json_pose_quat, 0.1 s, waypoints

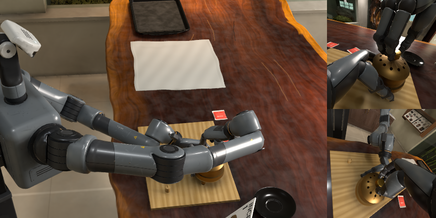R 587 -306 918, 0 0 -100, -22 97 0, 23, tips 15 26 124, 25 66 125, 6 64 125, -14 43 56. L 587 -287 836, 0 -73 -68, -100 1 -1, 96, tips 17 13 122, 29 -109 122, 6 -104 126, -17 -100 121. Base. Camera -288 -1119 2100, 48 60 -64, 79 -61 3
{"right": {"position": [0.587, -0.306, 0.918], "rotation": [0.002, 0.113, -0.994, -0.001], "gripper": 0.023, "thumb": [0.015, 0.026, 0.124], "index": [0.025, 0.066, 0.125], "middle": [0.006, 0.064, 0.125], "ring": [-0.014, 0.043, 0.056]}, "left": {"position": [0.587, -0.287, 0.836], "rotation": [0.281, 0.643, -0.653, 0.284], "gripper": 0.096, "thumb": [0.017, 0.013, 0.122], "index": [0.029, -0.109, 0.122], "middle": [0.006, -0.104, 0.126], "ring": [-0.017, -0.100, 0.121]}, "base": [0.000, 0.000, 0.000]}

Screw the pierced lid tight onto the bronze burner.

{"right": {"position": [0.587, -0.308, 0.917], "rotation": [-0.002, 0.126, -0.992, 0.000], "gripper": 0.027, "thumb": [0.015, 0.024, 0.124], "index": [0.025, 0.068, 0.125], "middle": [0.006, 0.068, 0.124], "ring": [-0.013, 0.042, 0.056]}, "left": {"position": [0.587, -0.289, 0.835], "rotation": [0.278, 0.648, -0.653, 0.277], "gripper": 0.089, "thumb": [0.020, -0.013, 0.126], "index": [0.030, -0.096, 0.127], "middle": [0.004, -0.092, 0.127], "ring": [-0.018, -0.100, 0.121]}, "base": [0.000, 0.000, 0.001]}
